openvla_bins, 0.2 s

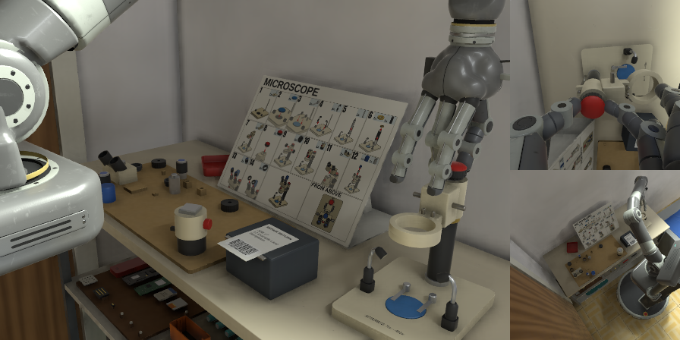R 301 -11 778, 0 94 34, -78 21 -59, 30, tips 0 -31 175, 30 94 176, 0 22 178, -30 96 176. Base. Camera 473, 1 -94 -34

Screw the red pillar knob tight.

128 127 129 127 171 144 26 128 128 128 128 128 128 128 128 128 128 128 128 128 128 128
